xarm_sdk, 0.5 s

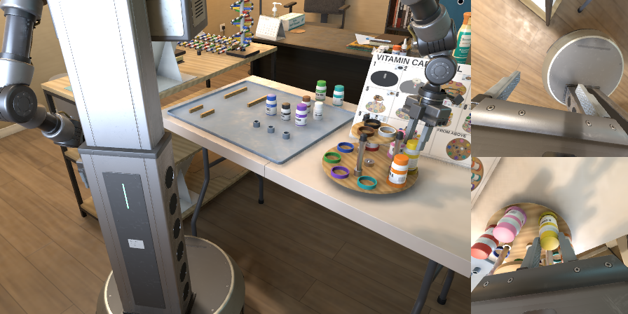R 77 -757 839, -11 14 -98, -81 -59 0, 34. L 95 248 584, 8 -3 -100, -13 -99 2, 110. Base. Camera -934 -457 1373, 84 17 -51, 18 -98 -3
right.set_servo_cartesian([77.2, -757.2, 839.4, 179.9, 10.2, -53.7])
right.set_gripper_position(259)
left.set_servo_cartesian([95.1, 247.8, 583.9, 179.1, -4.9, -7.2])
left.set_gripper_position(850)
base.move(0.0, 0.0, 0.0)

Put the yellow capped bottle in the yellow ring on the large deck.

right.set_servo_cartesian([76.9, -757.2, 829.1, 179.8, 10.1, -53.7])
right.set_gripper_position(352)
left.set_servo_cartesian([95.0, 247.8, 583.9, 179.1, -4.9, -7.2])
